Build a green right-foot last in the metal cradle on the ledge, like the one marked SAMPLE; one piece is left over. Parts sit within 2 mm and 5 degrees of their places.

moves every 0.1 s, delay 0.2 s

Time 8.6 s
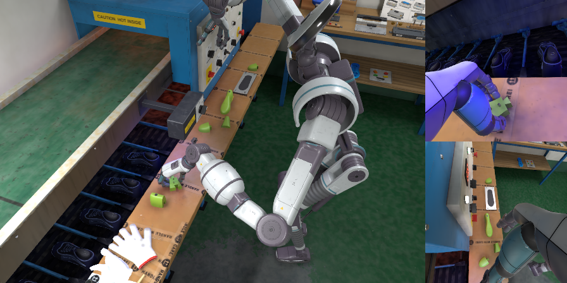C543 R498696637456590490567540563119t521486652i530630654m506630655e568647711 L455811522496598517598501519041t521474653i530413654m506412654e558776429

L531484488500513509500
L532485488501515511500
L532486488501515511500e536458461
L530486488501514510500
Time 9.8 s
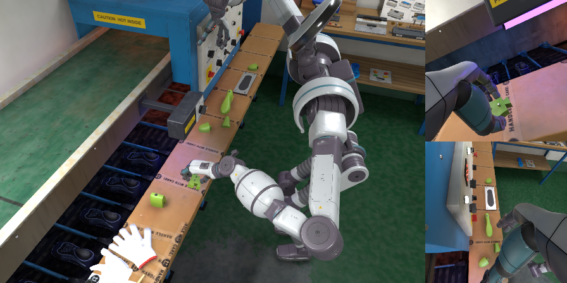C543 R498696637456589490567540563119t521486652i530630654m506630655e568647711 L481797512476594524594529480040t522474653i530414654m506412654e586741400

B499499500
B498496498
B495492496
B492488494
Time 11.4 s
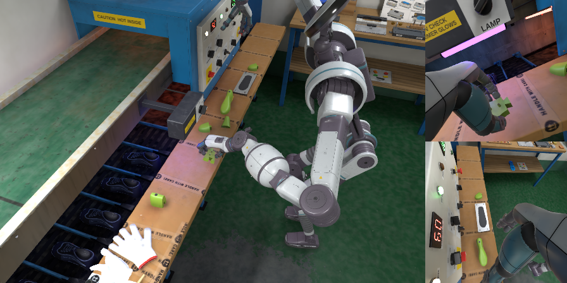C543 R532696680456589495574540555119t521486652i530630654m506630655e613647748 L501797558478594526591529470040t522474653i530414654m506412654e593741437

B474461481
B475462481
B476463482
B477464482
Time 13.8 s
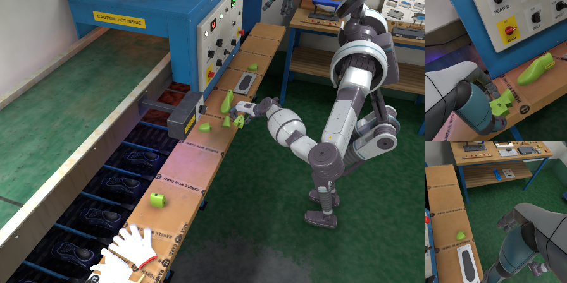C543 R587696734455589502581540543119t521486652i530630654m506630655e674647787 L538797619483594529585529456040t522474653i530413655m506412655e609744484

L508501551498499497500
L510501555498499498500e477557554
L512502555499499499500e479551556
L512501554500499501500e484547557
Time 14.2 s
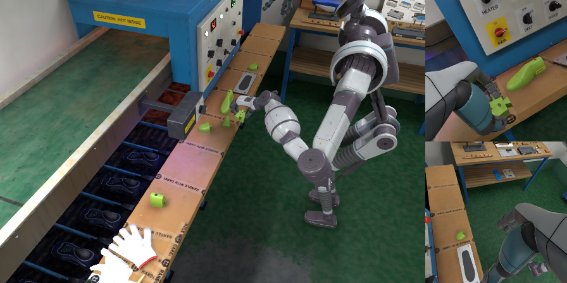C543 R587696734456590502581539543119t521486652i530630654m506630655e674647787 L541798638487595527586525456040t522474653i530413655m506412655e600768503

L513502554501499502500e489544557
L513501554502499504500e492540557
L513502554502499504500e495536558
L513502554501499503500e496532559
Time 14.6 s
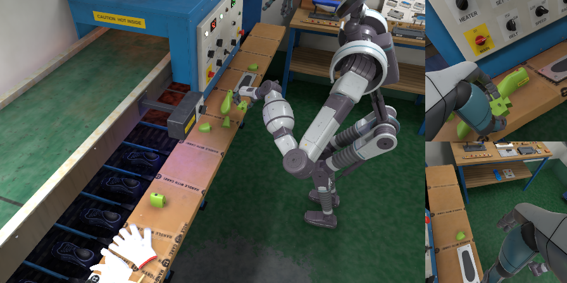C543 R587696734455590502581539543119t521486652i530630654m506630655e674647787 L546798661485595527587526457040t522474653i530413655m506412655e595786526

L512501554500499501500e495525561
L512502554499499498500e492520563
L511501554498500496500e489514565
L510502555496501493500e488509567
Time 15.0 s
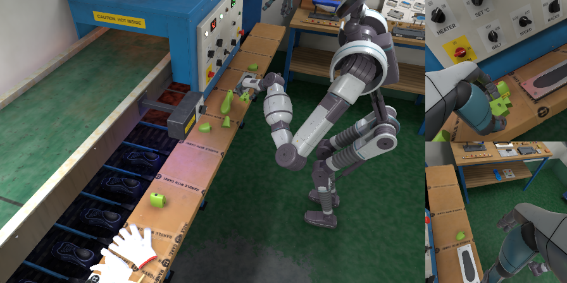C543 R587696734455590502581539543119t521486652i530630654m506630655e674647787 L551799684482594528587529459040t522474653i530413655m506412655e592798552

L509501555495501491500e488503568
L508501555495501489500e489498568
L507501555495501489500e491495566
L503500553495501491500e494492562
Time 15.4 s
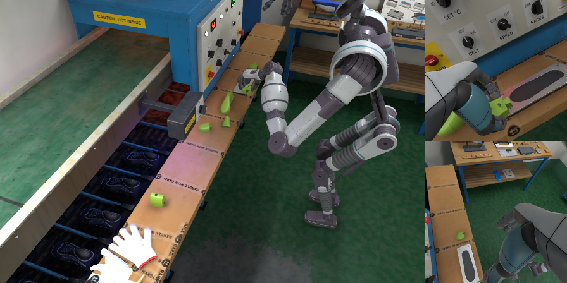C543 R587696734455590502581539543119t521486652i530630654m506630655e674647787 L555800707493597522589516457040t522474653i530413655m506412655e587800581

L500500549496501493500e496490555
L497501541498500495500e497490542
L495502532499500497500
L493504524
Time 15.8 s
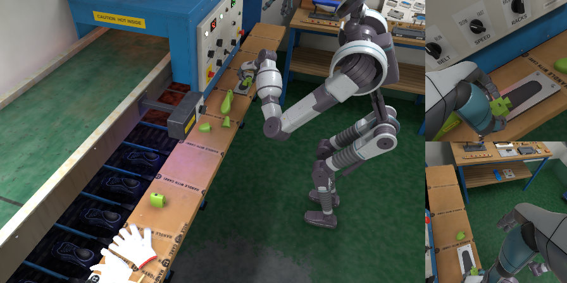C543 R587696735455590502581539543119t521486652i530630654m506630655e674647787 L556801728506599515589501455040t522474653i530413655m506412655e584796604

L494507518
L496511510
L498512503
L500509500
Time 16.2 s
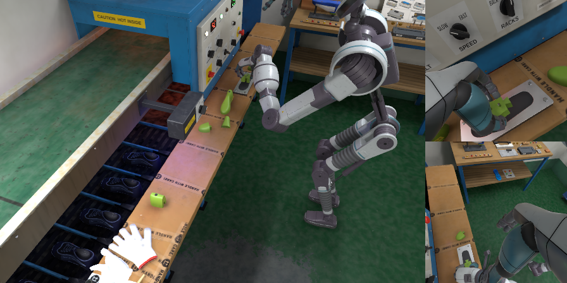C543 R587696735455590502581539543119t521486652i530630654m506630655e674647787 L554803738508599514589499455040t522474653i530413655m506412655e584794611

hold
hold
hold
L500502500
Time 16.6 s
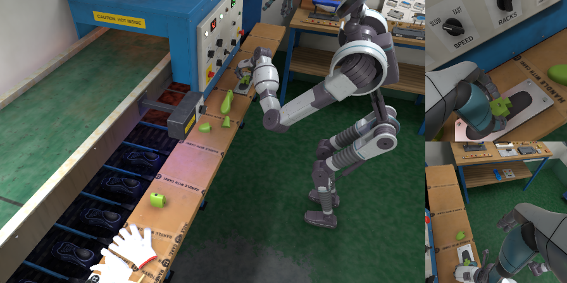C543 R587696734455589502581540543119t521486652i530630654m506630655e674647787 L554806738508599515589500455040t522474653i530413655m506412655e585795610

L499504500
L499505500
L499505500
Lt500488498
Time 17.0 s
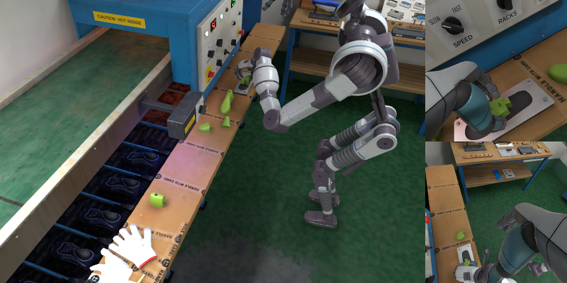C543 R587696735455589502581540543119t521486652i530630654m506630655e674647787 L554807738508599515589500455040t522474653i530413655m506412655e586795610

hold
hold
L500501500
L500502500
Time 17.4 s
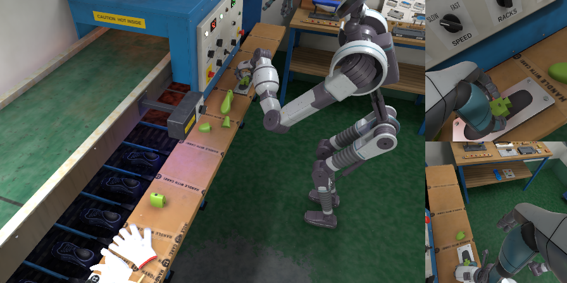C543 R587696735455589502581540543119t521486652i530630654m506630655e674647787 L554808738508599515589500455040t522474653i530413655m506412655e586796610

L501503500
L501504500
L500504500
L499503500
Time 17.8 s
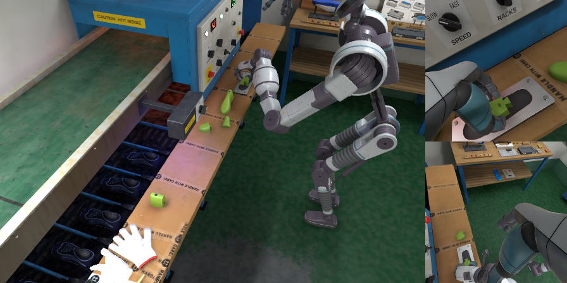C543 R587696735455589502581540543119t521486652i530630654m506630655e674647787 L554809738508599515589500455040t522474653i530413655m506412655e586796610

L500502500
hold
hold
L500501500t500494499i500504499m500502499
Lt500501500i500501500m500501500
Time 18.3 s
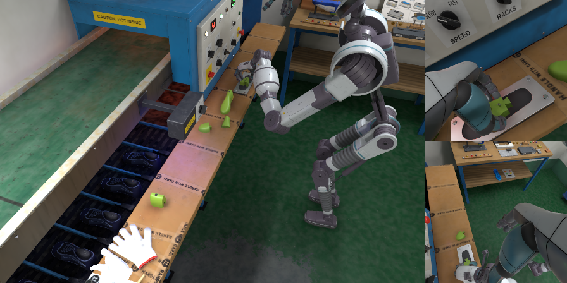C543 R587696734455589502581540543119t521486652i530630654m506630655e674647787 L554810738507599515589500455040t522474653i530414655m506412654e587796610

L500500500i500499500m500499500
L500499500
L500498500t500500499i500498500m500498500
L500496500t500501500m500498500
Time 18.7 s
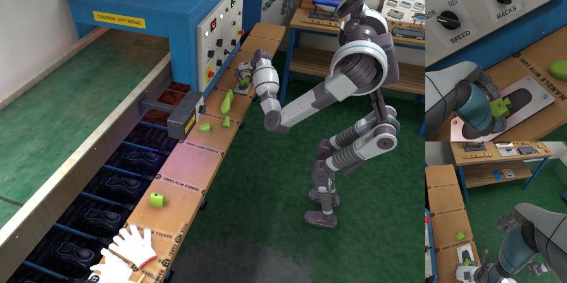C543 R587696734455589502581540543119t521486652i530630654m506630655e674647787 L554810738507599515589500455043t522476653i530412655m506411654e587796610

L500489500t500505500i500495500m500495500
L499481497t500507500i500491500m500492500e492493502
L495472485t500509500i500489500m500490500e487492492
L490467469t500510500i500488500m500489500e485493481
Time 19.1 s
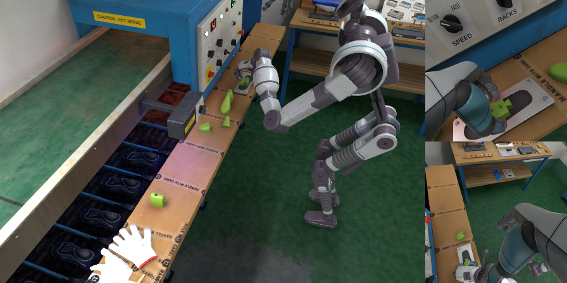C543 R587696735455589502581540543119t521486652i530630654m506630655e674647787 L554805738507599515589500455053t522480653i530407655m506406654e585795610

L485466454500500501500t500511500i500489500m500489500e479489465
L483470445t500507500e471482451
L481474439499499502500e474482446
L481479438498499503500e484488447
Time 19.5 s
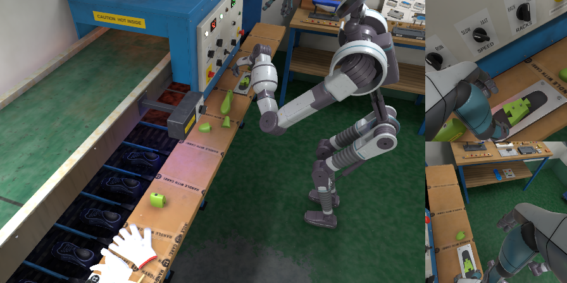C543 R587696735455589502581540543119t521486652i530630654m506630655e674647787 L548792721506599515589502455078t522492653i530393655m506393654e577790596

L481484438498499504500e493492445
L480489437498499504500e498492442
L480494435498498505500e502492438
L480498435498498506500e506491436
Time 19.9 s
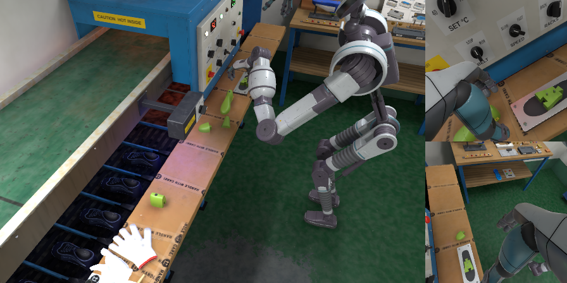C543 R587696735455589502581540543119t521486652i530630654m506630655e674647787 L540785695499599514590506457080t522492653i530392655m506392654e573786573

L480501435498498506500e514495437
L480502436498498506500e519495439
L480504437498498506500
L480505437498498507500
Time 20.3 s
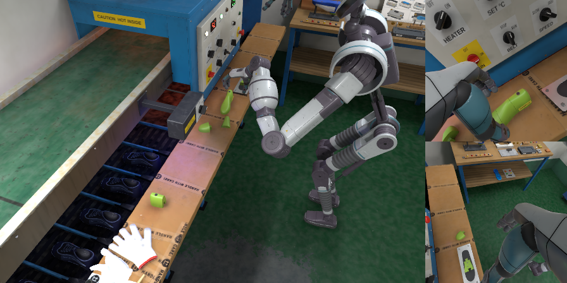C543 R587696734455589502581540543119t521486652i530630654m506630655e674647787 L532785667490599512590514459080t522492653i530392655m506392654e578784546

L479507437498498506500
L480508436498498506500e524473437
L480508437497498505500e524468439
L480509437497498504500e525464444
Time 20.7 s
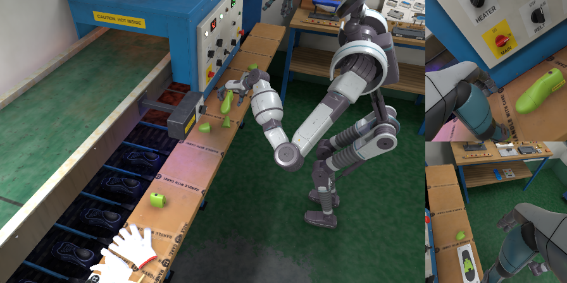C543 R587696734455589502581540543119t521486652i530630654m506630655e674647787 L523787640481598509590521462080t522492653i530392655m506392654e589775519

L479509438497498503500e524461449
L479510438496498502500e523458453
L478510438496498501500e521456459
L477510438496498500500e519454464
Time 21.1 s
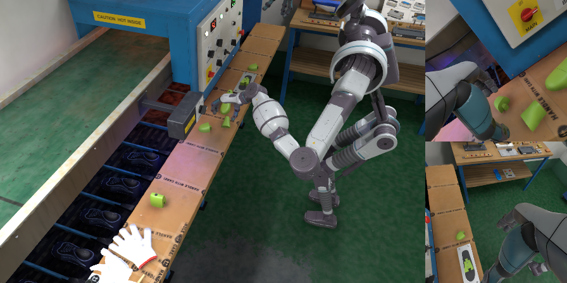C543 R587696734455589502581540543119t521486652i530630654m506630655e674647787 L514791614476597503590523463080t522492653i530392655m506392654e599759497

L478511438495498499500e515453470
L476509438495498498500e512452474
L475508439495498497500e509454479
L475508439495498497500
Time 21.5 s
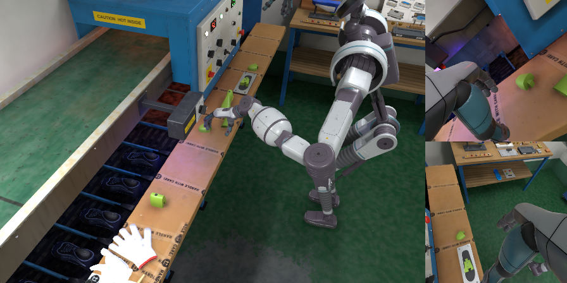C543 R587696734455589502581540543119t521486652i530630654m506630655e674647787 L505795587477597496591520464080t522492653i530392655m506392654e606739484

L474508439495498497500
L473508439496498496500
L471506440497498496500
L470505440498499496500
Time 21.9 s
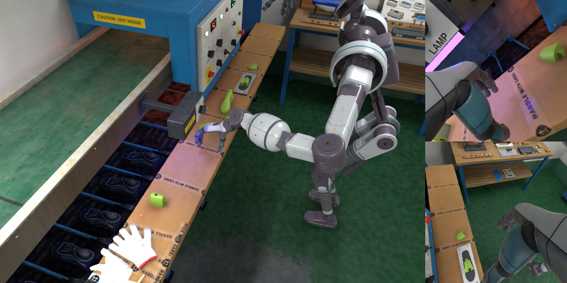C543 R587696735455589502581540543119t521486652i530630654m506630655e674647787 L494799561483598489593512465080t522492653i530392655m506392654e608724478

L468503441498499497500
L466502442498499497500
L463500444498500497500
L460498446499500497500
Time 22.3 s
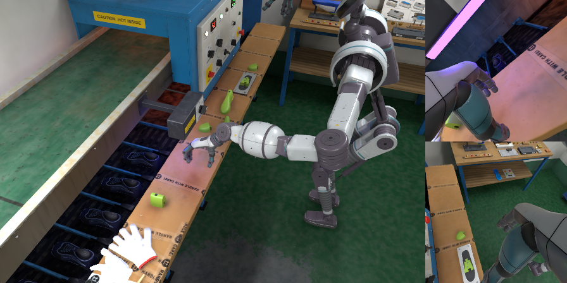C543 R587696735455589502581540543119t521486652i530630654m506630655e674647787 L481800536488598486594506466080t522492653i530392655m506392654e608721478

L456494449499499498500
L452490453498499498500
L450486459
L449485464498500499500e458536541
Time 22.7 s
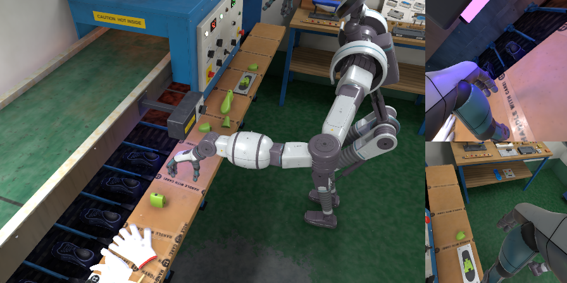C543 R587696734455589502581540543119t521486652i530630654m506630655e674647787 L464798514493599485594502466080t522492653i530392655m506392654e601733484

L453486469e457527543
L460490475
L475493484
hold
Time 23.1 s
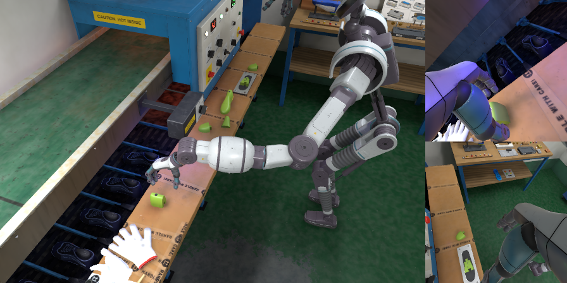C543 R587696734455590502581539543119t521486652i530630654m506630655e674647787 L444793500494599486594500466080t522492653i530392655m506392654e583743501

hold
hold
hold
L499500500
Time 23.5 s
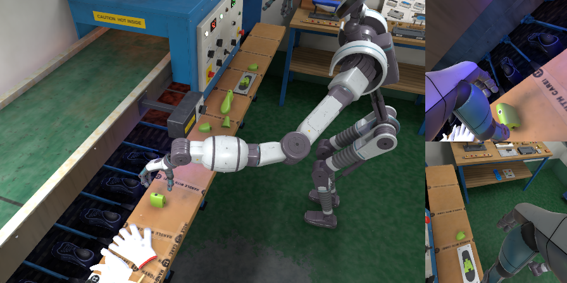C543 R587696734455589502581540543119t521486652i530630654m506630655e674647787 L442792498494599484594501466080t522492653i530392655m506392654e581743503

L496501498
L490504493
L488505492
L492504496
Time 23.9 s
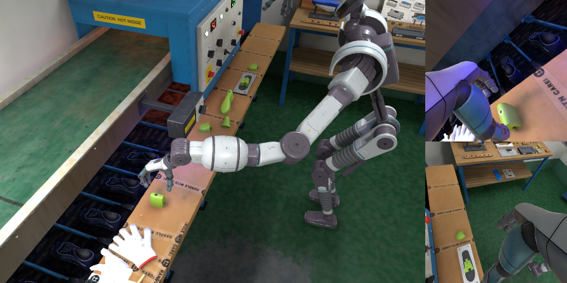C543 R587696734455589502581540543119t521486652i530630654m506630655e674647787 L440792497494598484594501466080t522492653i530392655m506392654e579743505

hold
hold
hold
hold
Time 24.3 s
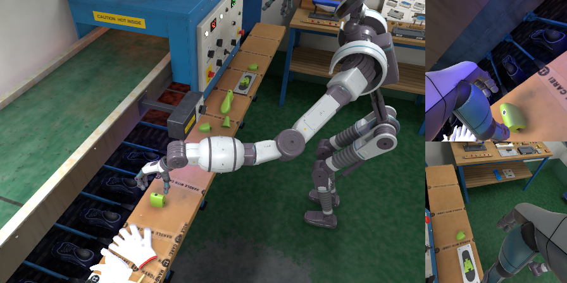C543 R587696735455590502581539543119t521486652i530630654m506630655e674647787 L438793496494598484594501466080t522492653i530392655m506392654e577743507

L502510499500499499500t500497500i500501500m500501500
L504519498t500496500
L504523498t500493500i499503500m500502500
L502521498t500499500i500502500m500502500
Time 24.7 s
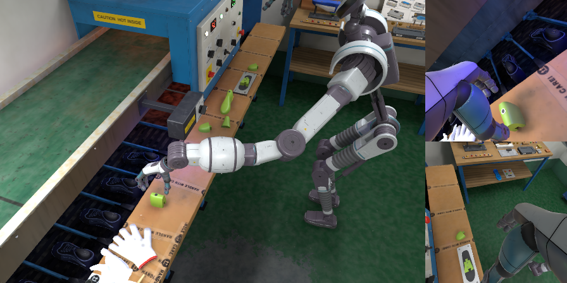C543 R587696735455589502581540543119t521486652i530630654m506630655e674647787 L439797496495599484594500467077t522490653i530393655m506392654e577744508

L501517499i500501500
L500514500
L500508500
hold
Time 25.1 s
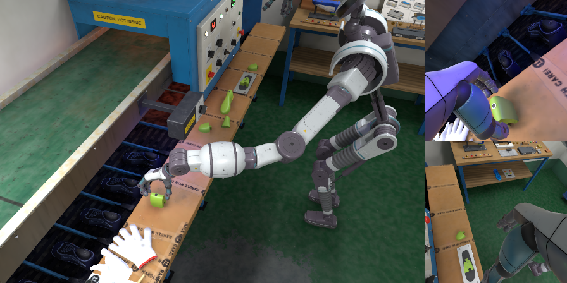C543 R587696734455589502581540543119t521486652i530630654m506630655e674647787 L440804495494599484594500467074t522489653i530395655m506394654e577747509

hold
Lt500498500i500501500m500502500
Lt500495500i500505500m500505500
Lm500505500
Lt500495500i500505500m500505500
Lt500496500i500505500m500505500
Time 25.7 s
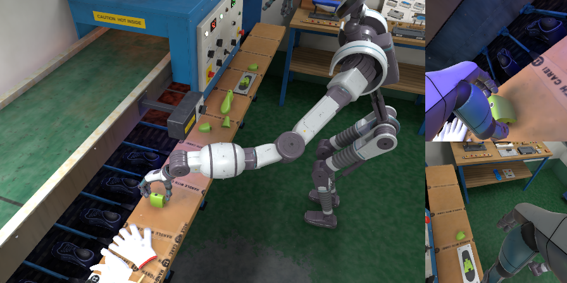C543 R587696734455589502581540543119t521486652i530630654m506630655e674647787 L440805495495599484594500467068t522486653i530398655m506397655e577747509

Lt500496500i500505500m500505500
Lt500497500i500505500m500505500
Lt500501500i500499500m500505500
Lt500498500i500502500m500501500
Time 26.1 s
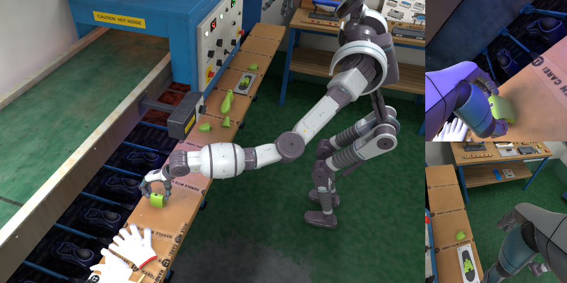C543 R587696734455589502581540543119t521486652i530630654m506630655e674647787 L440805495495599484594500467059t522482653i530403655m506403655e577747509

Lt500493499i500504499
Lt500488499i500508499m500502499
Lt500488499m500503499
L500498500t500487499i499508499m500505499
L500489500
L503479502t501488499
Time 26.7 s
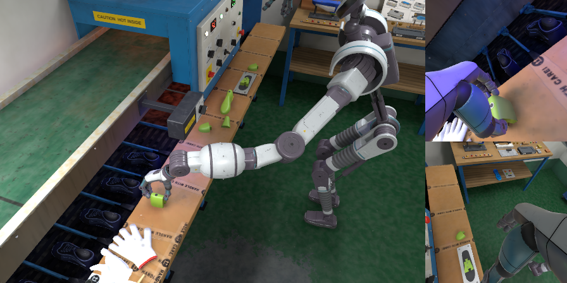C543 R587696734455589502581540543119t521486652i530630654m506630655e674647787 L440805495495599484594500467056t522481653i530404655m506404655e577747509

L518478512e524485470
L535485525500500501500e541481453
L548495533e548476450
L551502537502501501500e545473457
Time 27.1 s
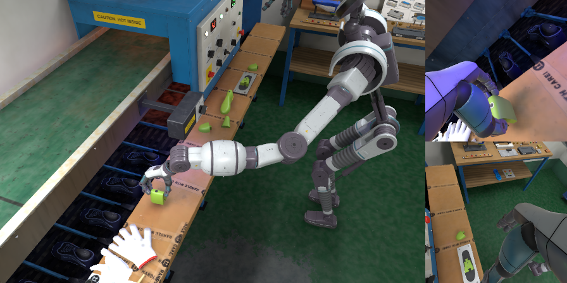C543 R586696735456590502581539543119t521486652i530630654m506630655e674647787 L444798498494598483594500467056t522480653i530404654m506404655e587742498

L550504540502501502500e540466463
L550505544503501502500
L548502550503501502500
L545499553503501502500
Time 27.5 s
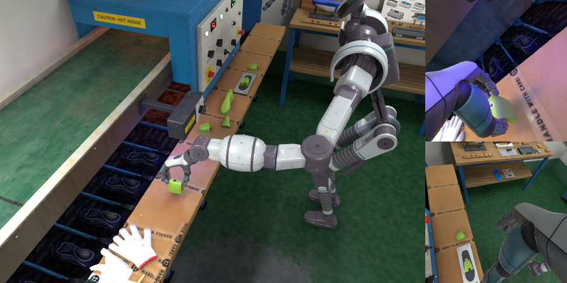C543 R587696734455589502581540543119t521486652i530630654m506630655e674647787 L465799514491598483594503467056t522480653i530404654m506404655e604728482

L540497556503501503500
L537497558503500503500
L534496559503500504500
L532495560502501504500
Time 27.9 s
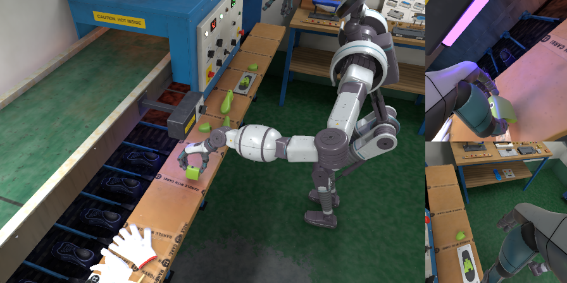C543 R587696735455590502581539543119t521486652i530630654m506630655e674647787 L482798536486598486594509466056t522481653i530404654m506404655e609717477

L530493560502502504500
L529493561502502504500
L528493560502506503500e495527507
L526493561502511503500t499488498e493527509
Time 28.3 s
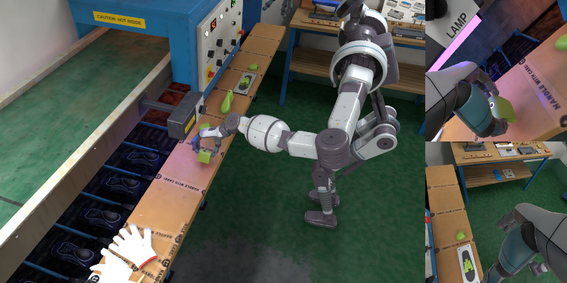C543 R587696735456590502581539543119t521486652i530630654m506630655e674647787 L495796562479597489593516466056t522481653i530404654m506404655e609723478

L525492561502514503500
L525492561502516502500
L523492561501518501500
L522491561501519501500
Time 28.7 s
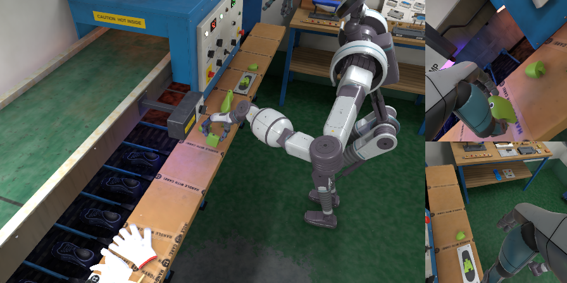C543 R587696734456590502581539543119t521486652i530630654m506630655e674647787 L506793588473596495585521452056t521480653i530404654m506404655e605735483

L522492562501520501500
L522492562501520500500
L522493562501521499500e475524529
L522493562500522498500e472520532
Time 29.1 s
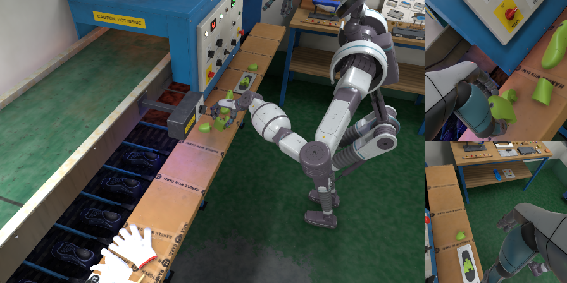C543 R587696734455590502581539543119t521486652i530630654m506630655e674647787 L515789614471596503568523431056t521480653i530404654m506404655e598749493

L521493562499522498500
L521494562499522498500
L521495562498522498500
L521495563497522498500
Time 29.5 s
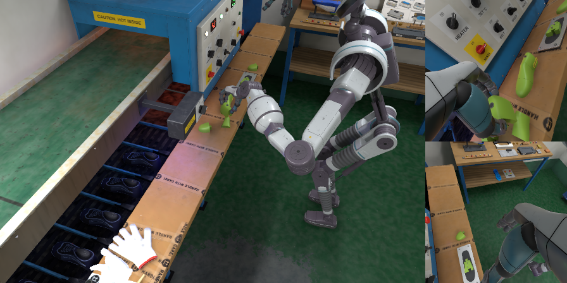C543 R587696734455590502581539543119t521486652i530630654m506630655e674647787 L524786641475596510544520412056t521480653i530404654m506404655e585758509

L521495564496522499500
L521497564496521499500
L521498563496520499500
L521499563496519499500
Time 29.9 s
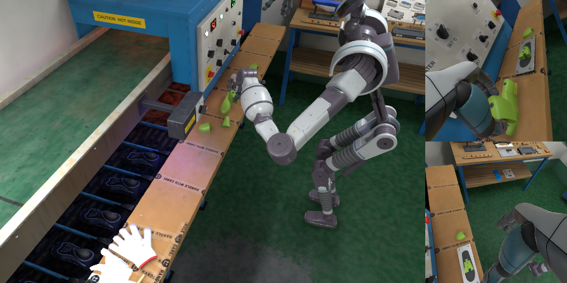C543 R587696734456590502581539543119t521486652i530630654m506630655e674647787 L533785668480597512514515402056t521480653i530404654m506404655e570764532

L521499564496519500500e474500567
L521501564496518500500e477498568
L521503564496516500500e483497569
L522504564496514501500
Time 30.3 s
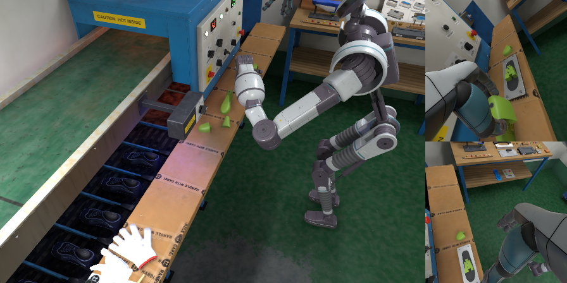C543 R587696734456590502581539543119t521486652i530630654m506630655e674647787 L542785695484598510486508401056t521480653i530404654m506404655e559765561

L521504564497511501500t501488499i500508499
L522506563498508501500
L520505559499505501500
L518504554499502501500e499489551
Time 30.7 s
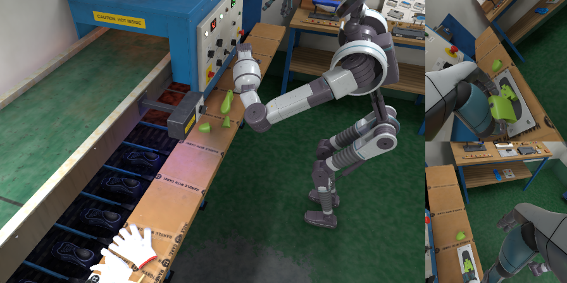C543 R587696735456590502581539543119t521486652i530630654m506630655e674647787 L550787722485599507467502405056t521480653i530404654m506404655e556764590

L514504544e500488540
L511504535500499501500e503494531
L509506527e506501524
L507507521e506503518
